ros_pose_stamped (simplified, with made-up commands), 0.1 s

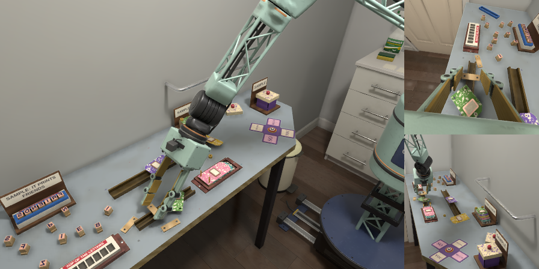R 972 -490 52, 63 -2 -77, -3 -100 0, 58. Camera 1249 4 726, -56 -58 -59, -72 69 1
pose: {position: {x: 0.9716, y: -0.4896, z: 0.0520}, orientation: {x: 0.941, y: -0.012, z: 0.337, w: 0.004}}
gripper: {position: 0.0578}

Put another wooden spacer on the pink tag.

pose: {position: {x: 0.9507, y: -0.4893, z: 0.0641}, orientation: {x: 0.941, y: -0.007, z: 0.337, w: 0.003}}
gripper: {position: 0.0534}
